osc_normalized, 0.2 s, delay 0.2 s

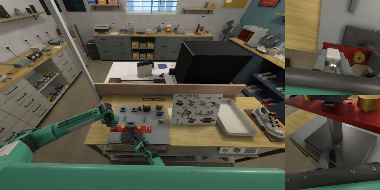R 399 74 41, 64 61 -46, 69 -72 0, 14. L 448 232 151, -2 -1 -100, 0 -100 1, 29. Base. Head 1 47. Camera 127 3 850, 68 1 -73, 2 -100 0

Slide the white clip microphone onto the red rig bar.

[0.002, 0.002, 0.072, 0.000, 0.000, 0.000, 0.75, 0.000, 0.000, 0.002, 0.004, -0.005, 0.000, 0.20, 0.000, 0.000, 0.000, 0.000, 0.000]
